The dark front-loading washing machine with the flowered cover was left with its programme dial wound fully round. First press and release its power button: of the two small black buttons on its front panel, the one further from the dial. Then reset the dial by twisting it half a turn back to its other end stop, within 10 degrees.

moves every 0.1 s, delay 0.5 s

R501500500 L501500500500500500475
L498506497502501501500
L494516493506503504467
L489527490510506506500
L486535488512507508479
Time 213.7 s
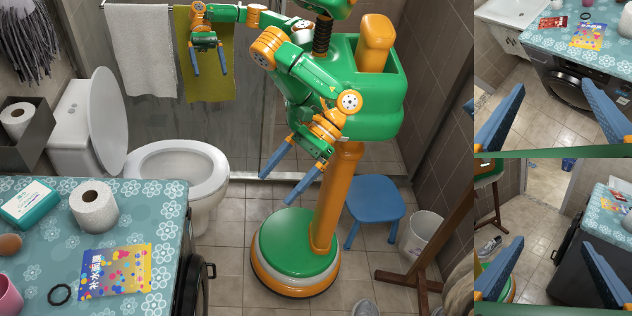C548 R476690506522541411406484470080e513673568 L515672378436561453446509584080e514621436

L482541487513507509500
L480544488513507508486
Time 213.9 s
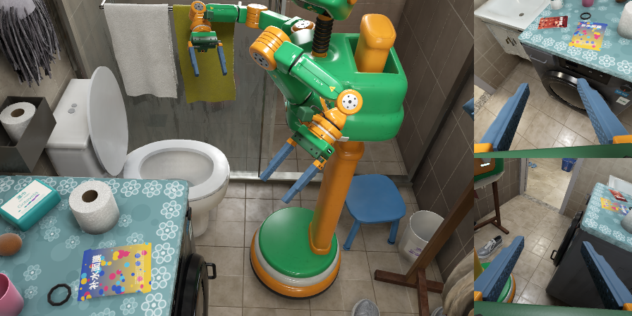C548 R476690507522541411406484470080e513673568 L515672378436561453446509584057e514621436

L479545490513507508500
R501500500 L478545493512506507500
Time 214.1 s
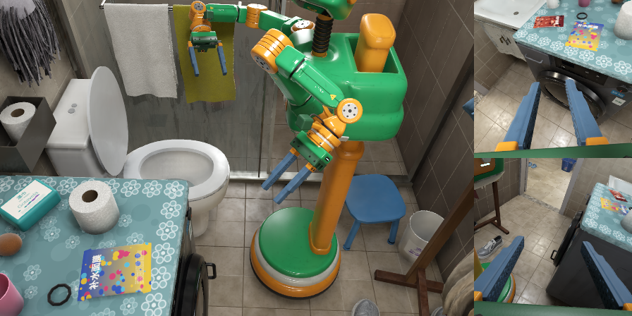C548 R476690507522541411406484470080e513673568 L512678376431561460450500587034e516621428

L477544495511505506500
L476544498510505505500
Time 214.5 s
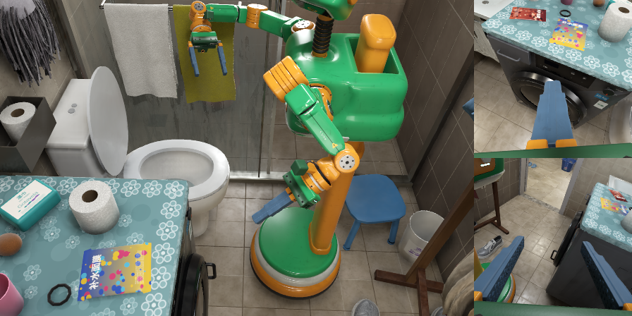C548 R476690506522541411406484470080e513673568 L504694372422558478460480590000e521624412

L473542506505501502500
L472542509504500501500e511530483
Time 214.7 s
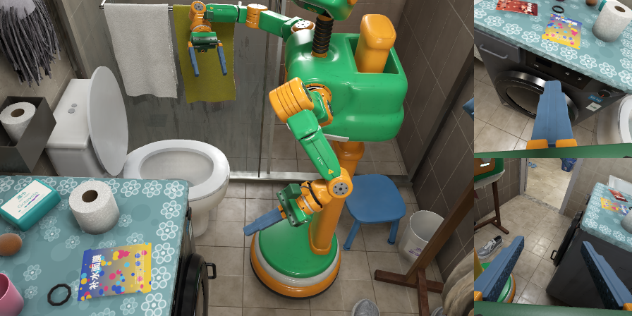C548 R476690506522541411406484470080e513673568 L498705370417555489467468589000e524632399

L474539511
L476535512501499499500
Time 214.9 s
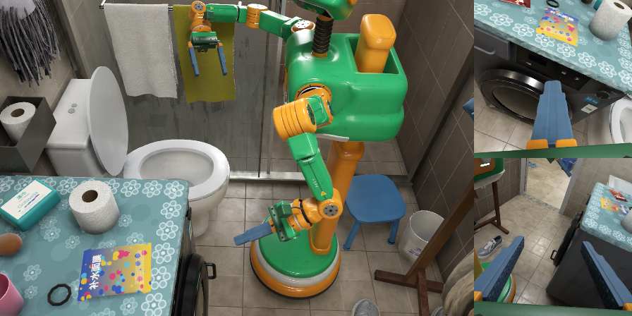C548 R476690506522541411406484470080e513673568 L492715370415552496472461588000e526639392

L480528512
L485520510500499498500
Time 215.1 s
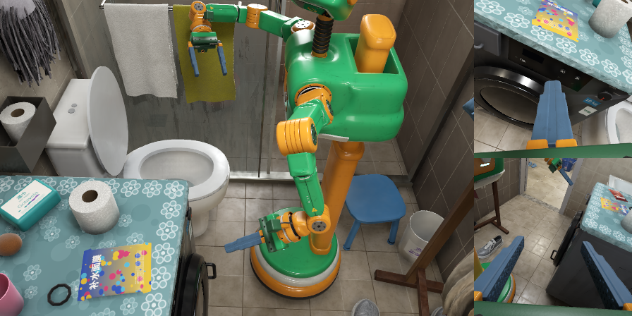C548 R476690506522541411406484470080e513673568 L486723371414550499474457586000e527646388

L492512507499499498500
L497505504
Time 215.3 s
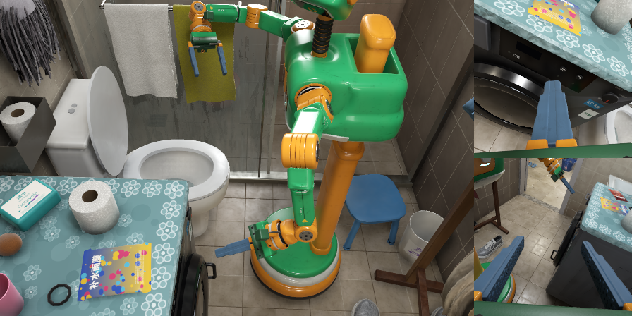C548 R476690506522541411406484470080e513673568 L480732373413549500474455585000e530652385

hold
hold
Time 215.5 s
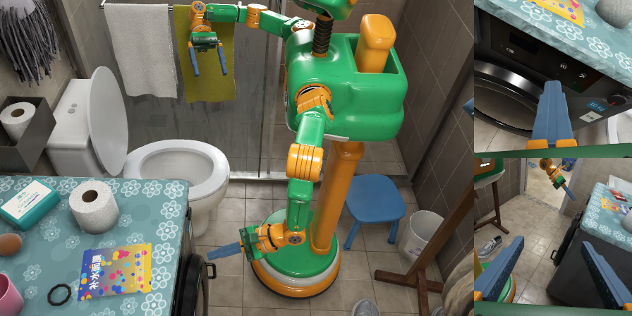C548 R476690506522541411406484470080e513673568 L476737375413550499474455585000e531655384

hold
hold
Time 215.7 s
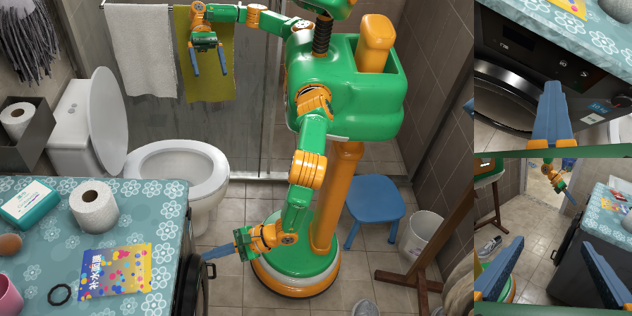C548 R476690506522541411406484470080e513673568 L473740377414550499473455585000e533659383

hold
L502500501
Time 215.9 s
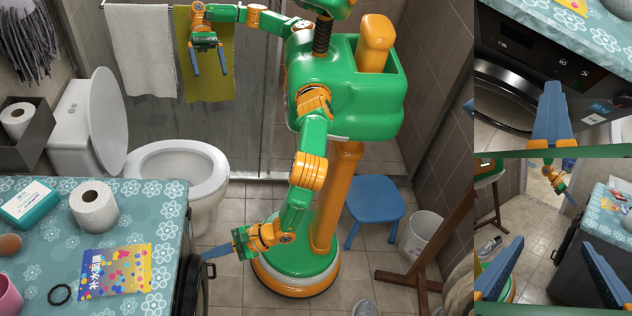C548 R476690506522541411406484470080e513673568 L473741377414551498472456585000e533660382

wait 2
L500500501
L491502501
L481504502e510512497
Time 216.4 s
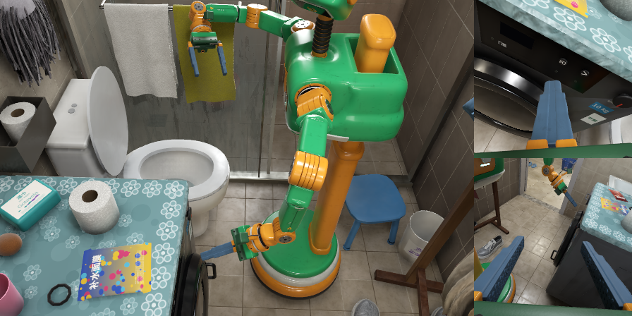C548 R476690506522541411406484470080e513673568 L473741377414551498472456585000e533660383

L476505502e514517496
L476504502e513520497
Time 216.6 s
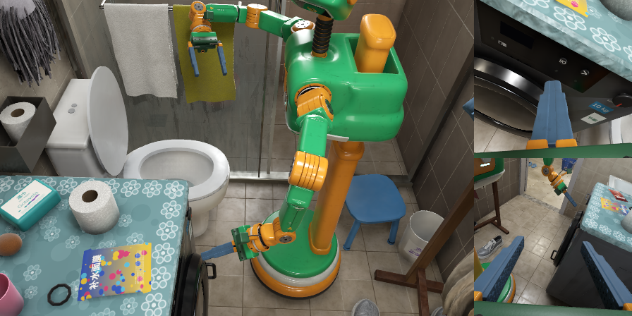C548 R476690506522541411406484470080e513673568 L473741378414551498472456585000e533660383

L482502501
L488500501
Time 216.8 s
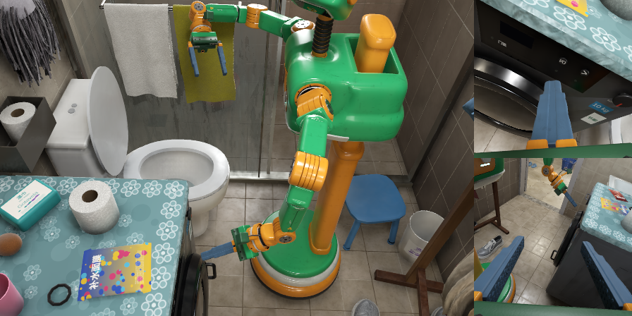C548 R476690506522541411406484470080e513673568 L471742378414551498472456585000e533661382

L490499502
L490499502
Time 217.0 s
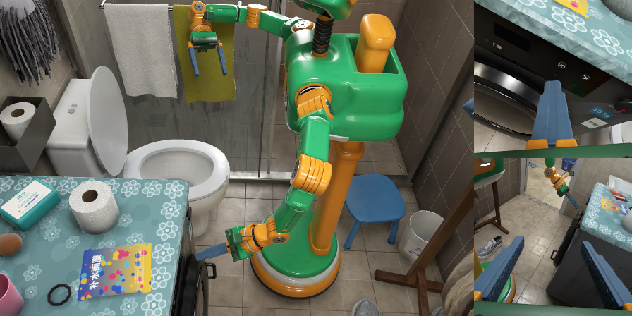C548 R476690506522541411406484470080e513673568 L467742378414551498472456585000e535662382

L494499501
hold
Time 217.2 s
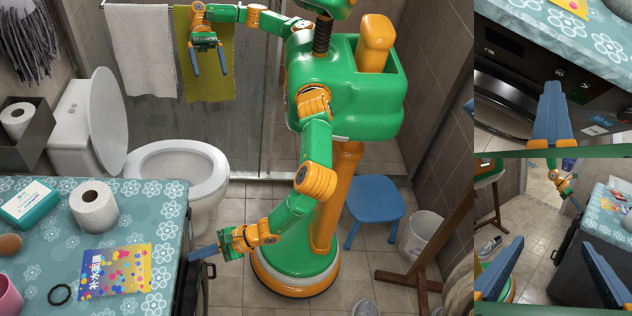C548 R476690506522541411406484470080e513673568 L462743378414551498472456585000e538668381

L498499500500499501500
hold
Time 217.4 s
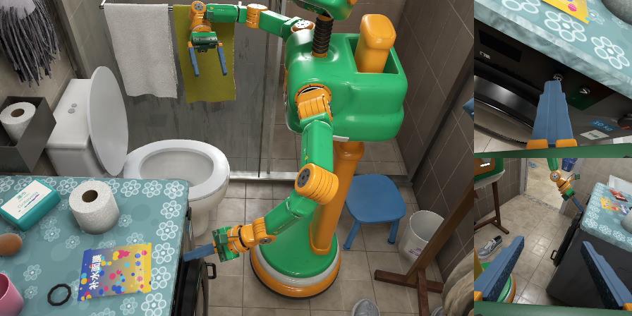C548 R476690506522541411406484470080e513673568 L460744378414551498472456585000e539669381

hold
L511499500
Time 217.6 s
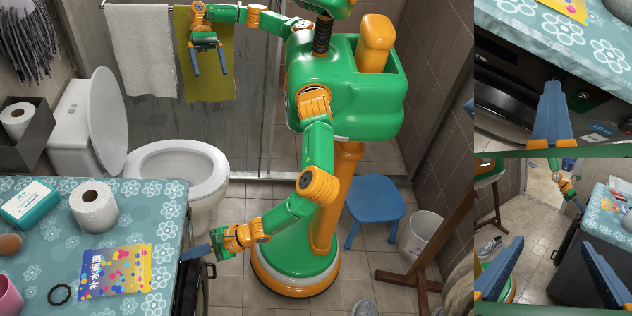C548 R476690506522541411406484470080e513673568 L458744379414552498472456585000e540671381

L521499500501500501500
L522500505504500505500
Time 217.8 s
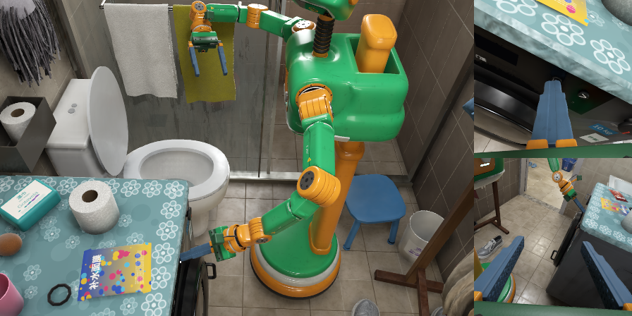C548 R476690506522541411406484470080e512673568 L458744379414551498472456585000e540671381

L518500512507500510525
L515500520509500512500
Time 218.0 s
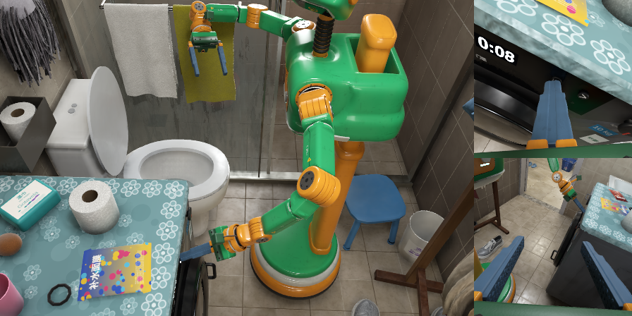C548 R476690506522541411406484470080e512673568 L458744379414551498471456585000e540671381

L514501526510500513540
L512501532510500514529
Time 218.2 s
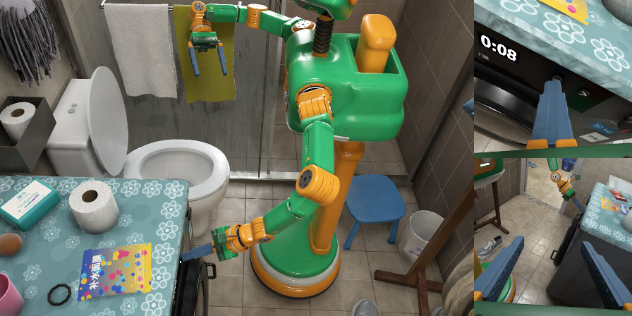C548 R476690506522541411406485470080e512673568 L461743379414551498472456585000e539670381

L510501537510500515514
L507501543509500515500e515539511
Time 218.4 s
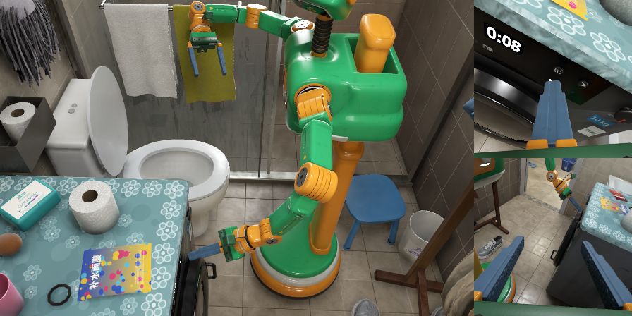C548 R475690506522541411406485470080e513673568 L465744380412547499474452583000e538668381

L502502546508500515500e512541516
L495502544507500514500
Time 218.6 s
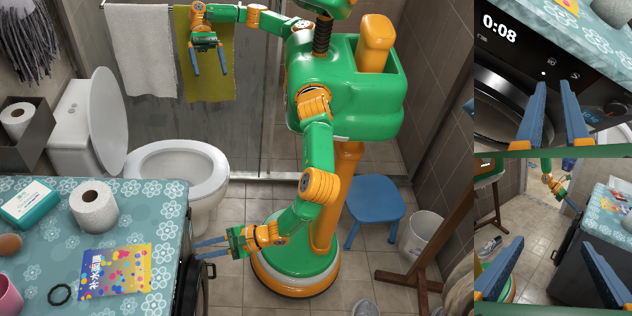C548 R476690506522541411406484470080e513673568 L468744385407537502479442579040e542674381

L489502538506500512500
L485501527504500509500
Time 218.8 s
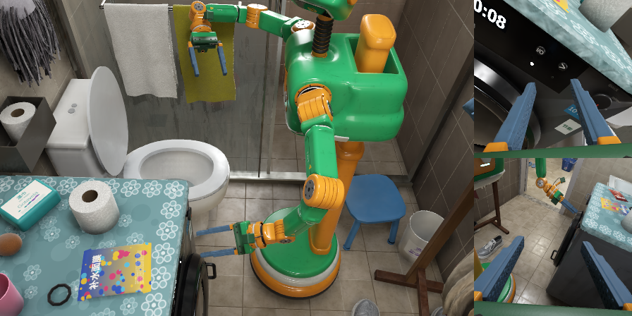C548 R476690506522541411406484470080e513673568 L470744393404526504485435574054e546681382

L485500517502500507500
L491500508
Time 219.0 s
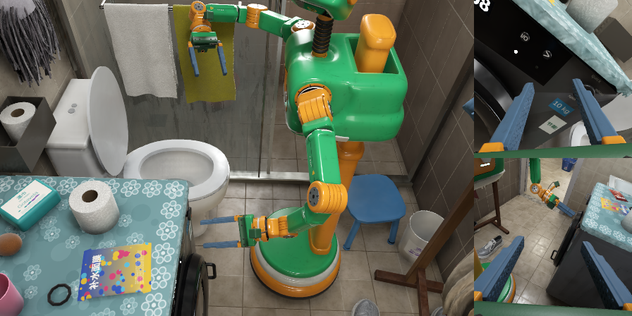C548 R476690506522541411406484469080e512673568 L471744402401515504492429570054e548689386

hold
hold
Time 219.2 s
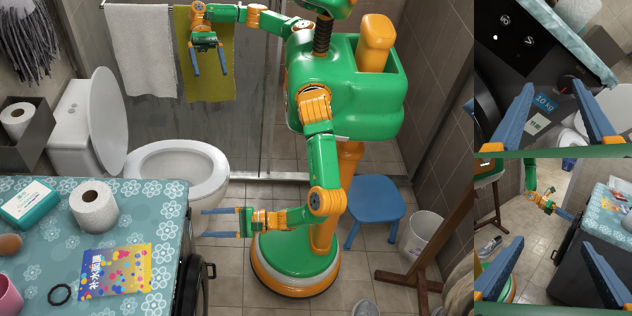C548 R476690506522541411406484470080e513673568 L468745410400506504498426567054e550697390

hold
hold
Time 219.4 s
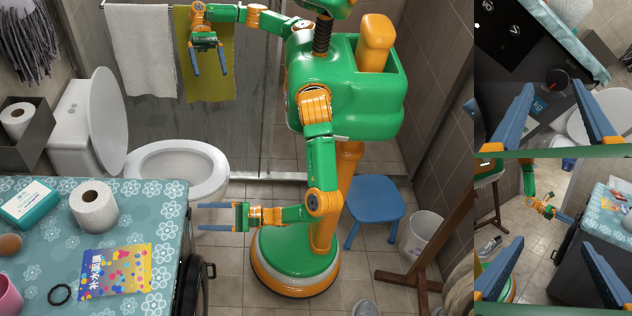C548 R476690506522541411406484470080e513673568 L466745413400501503501425566054e549700392

hold
L500500499
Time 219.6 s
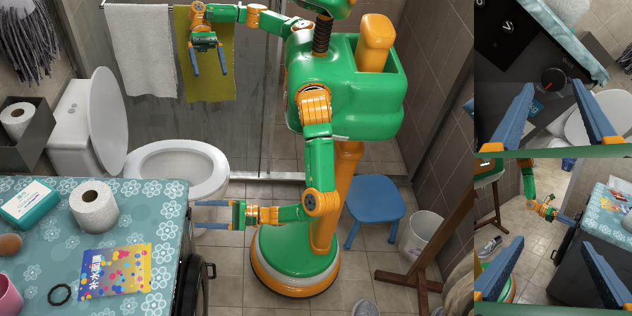C548 R476690506522541411406484470080e513673568 L464745415400500503503425566054e548703394

hold
hold
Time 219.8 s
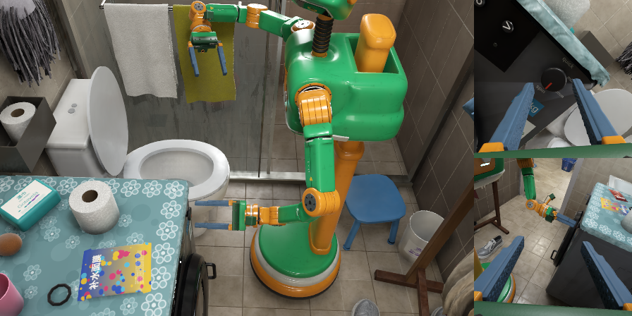C548 R476690506522541411406484470080e513673568 L464745414400500504503425566054e548703394

hold
L492498500
L485497500
L486498500
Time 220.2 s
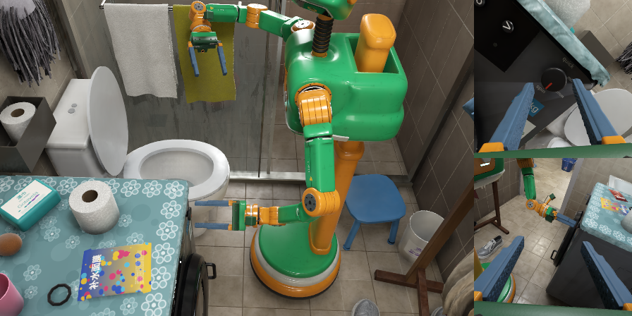C548 R476690506522541411406484470080e513673568 L464745414400500504503425566054e548703394

L493499500e500504503
hold
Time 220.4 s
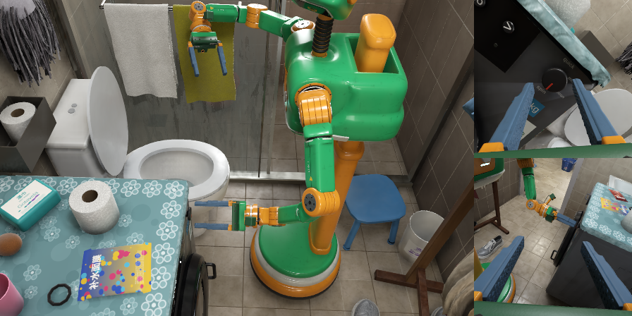C548 R476690506522541411406484470080e513673568 L464745414400500504503425566054e548703394

hold
hold
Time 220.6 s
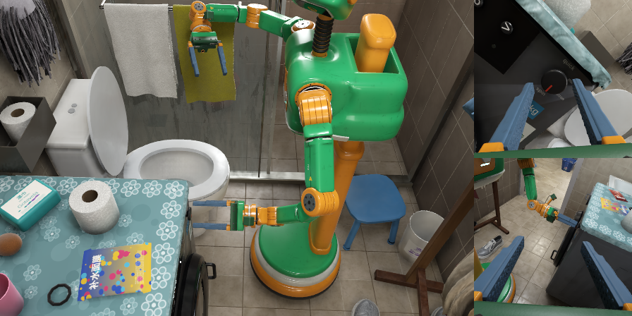C548 R476690506522541411406484470080e513673568 L461744414400500504503425566054e547703395

L500500501500500500460
L500500501500500500460
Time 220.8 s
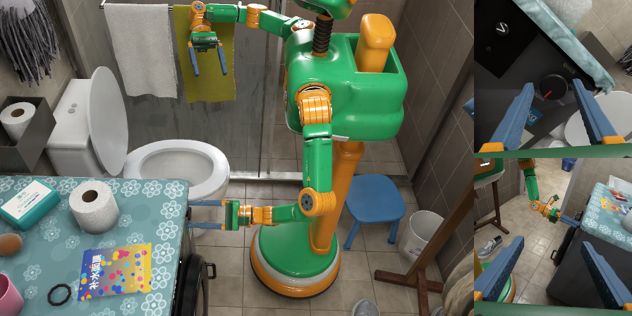C548 R476690506522541411406485470080e513673568 L459744414400500504503425566054e546704395

L501500500500500500460
L501500500500500500490
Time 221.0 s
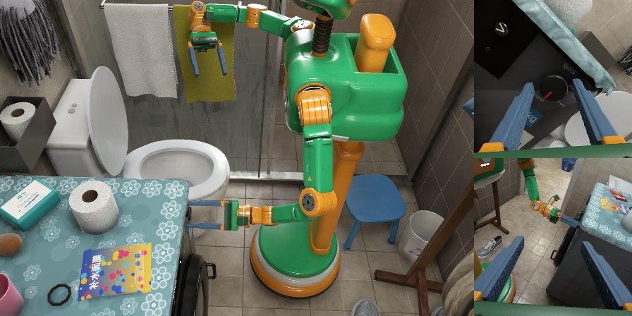C548 R476690506522541411406484470080e513673568 L459744414400500504503425566054e547704395

L501500500502500500490
L501500500515500500490
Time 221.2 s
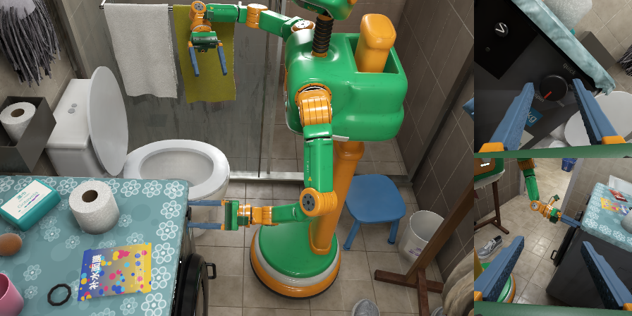C548 R476690506522541411406484470080e513673568 L459744414400500504503425566052e547704395

L501500500531500499500
L501500500544500499500
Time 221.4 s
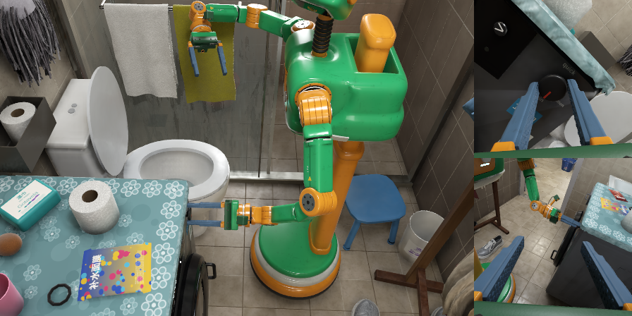C548 R476690506522541411406484470080e513673568 L459744414400500504503425566039e547704395

L501500500553499498500
L501500500556499498500e502502501
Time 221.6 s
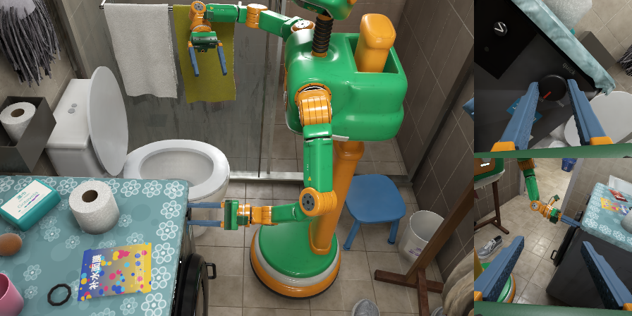C548 R476690506522541411406484470080e513673568 L459744414400500504503424565039e547704395

L501500500557499498500
L501500500557499498500
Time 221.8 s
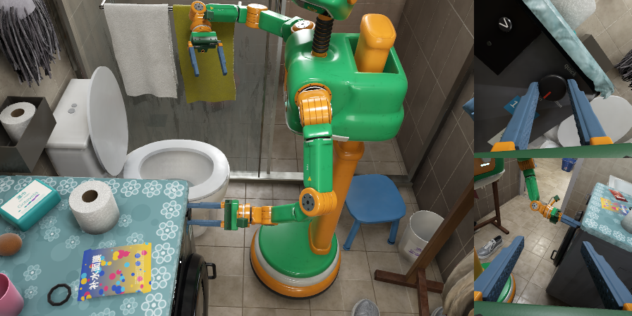C548 R476690506522541411406484470080e513673568 L459744414400500504502412548039e546704395

L501500500557499498500
L501500500557499498500e501501501
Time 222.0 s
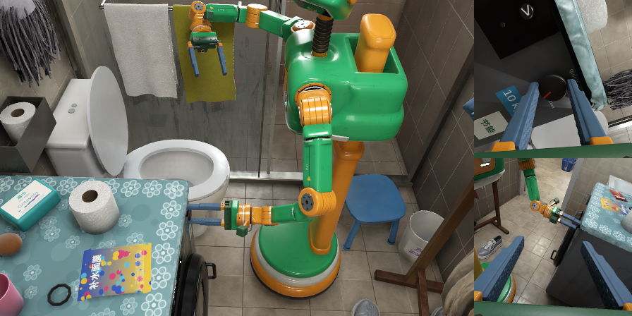C548 R476690506522541411406484470080e513673568 L459744414400500504501401513039e546704395

L501500500557499498500
L501500500557499498500
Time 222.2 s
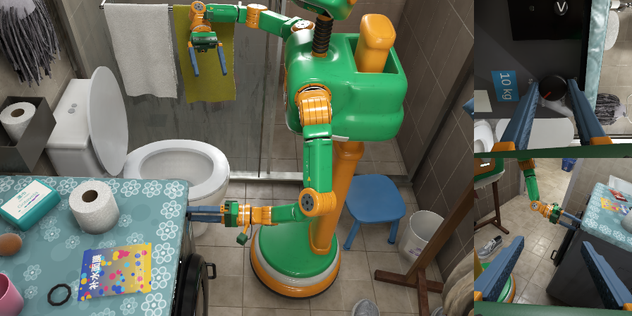C548 R476690506522541411406484470080e513673568 L459744414400500504499404472039e547704395

L501500500557499498500
L501500499557498498500e502501501
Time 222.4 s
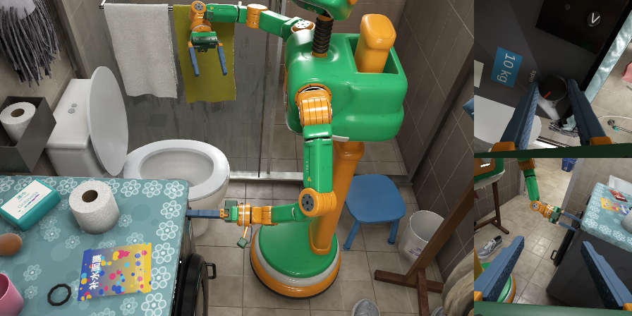C548 R476690506522541411406484470080e513673568 L459744414400500504498423437039e546704395

L501500499555498498500
L501500499549498498500
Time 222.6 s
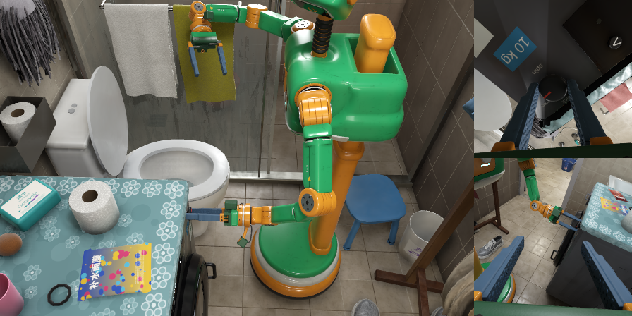C548 R476690506522541411406484470080e513673568 L459744414400500504497446416039e546704395

L501500499541498498500
L501500499532498498500
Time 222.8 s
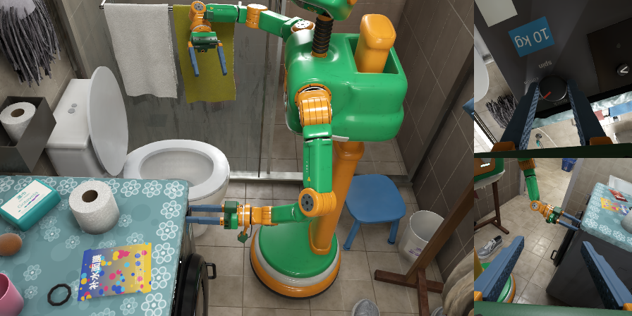C548 R476690506522541411406484470080e513673568 L459744414400500505495494400039e546704395

L501500500522498498500
L501500500511498499500
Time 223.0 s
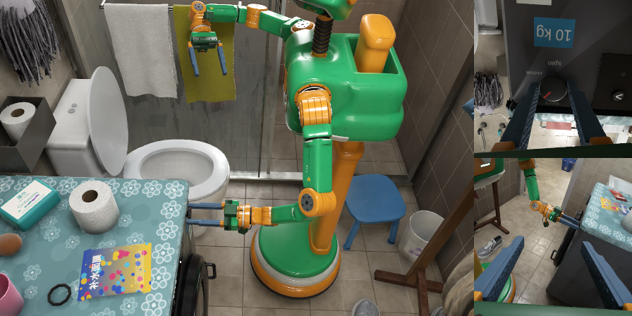C548 R476690506522541411406484470080e513673568 L459744414400500505495525403039e546704395

hold
L501500499500499499500
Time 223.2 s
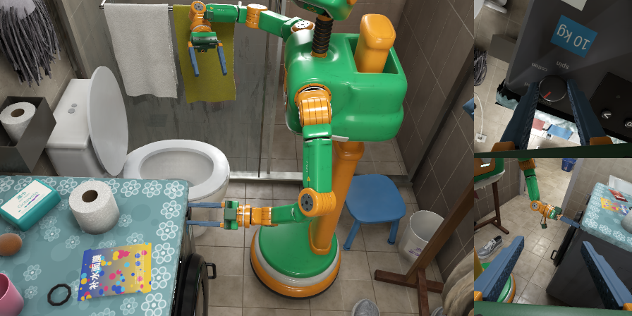C548 R476690506522541411406484470080e513673568 L459744414400499505495555417039e546704395

hold
hold
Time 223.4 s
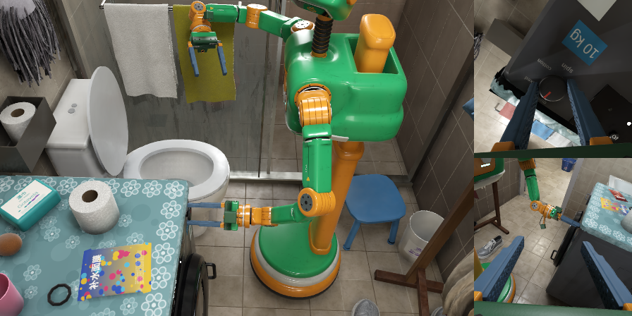C548 R476690506522541411406484470080e513673568 L459744414400499505496571430039e546704395

L501500499500499499515
hold
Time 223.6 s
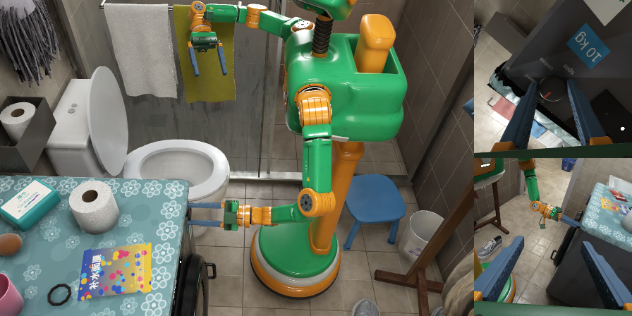C548 R476690506522541411406484470080e513673568 L459744414400499504497575434039e546704395

hold
hold
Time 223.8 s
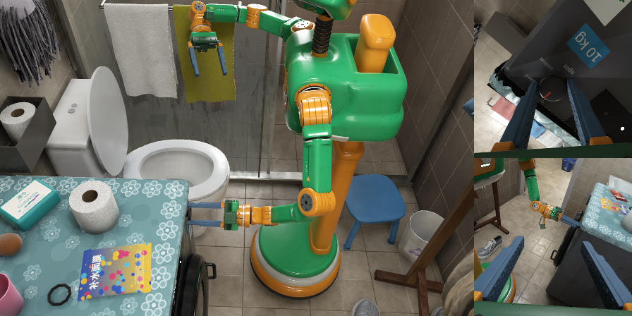C548 R476690506522541411406484470080e513673568 L459744414400500504497575434039e546704395

L502500501500500500500
L510500500e507499500
